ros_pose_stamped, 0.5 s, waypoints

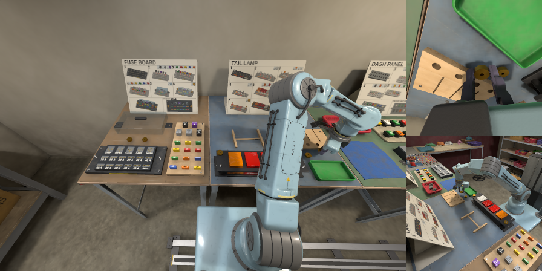R 410 -368 42, 0 1 -100, -76 66 0, 25. Base. Camera 18 186 575, 66 1 -76, 2 -100 0
pose: {position: {x: 0.4104, y: -0.3677, z: 0.0424}, orientation: {x: -0.415, y: 0.910, z: 0.002, w: 0.003}}
gripper: {position: 0.0246}
base: {forward: 0.0000, left: 0.0000, turn_left: 0.000}

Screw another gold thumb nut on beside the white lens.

pose: {position: {x: 0.3899, y: -0.3381, z: 0.1224}, orientation: {x: -0.656, y: 0.755, z: 0.002, w: 0.003}}
gripper: {position: 0.0143}
base: {forward: 0.0000, left: -0.0005, turn_left: 0.000}
